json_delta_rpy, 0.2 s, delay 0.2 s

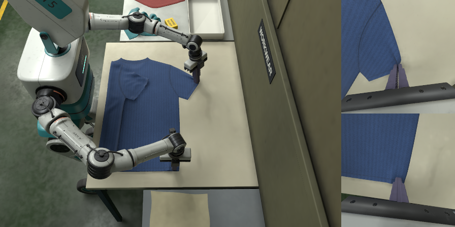R 528 -332 17, -2 0 -100, 100 0 -2, 0. L 657 172 16, 11 -11 -99, 70 71 0, 4. Base. Camera 509 -831 1310, 0 52 -85, 100 0 0

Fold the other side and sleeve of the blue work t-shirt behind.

{"right": {"position": {"x": 3.8, "y": 1.0, "z": 1.6}, "rotation": {"roll": 0.1, "pitch": 1.3, "yaw": 0.0}, "grip": 0.16}, "left": {"grip": 0.05}}
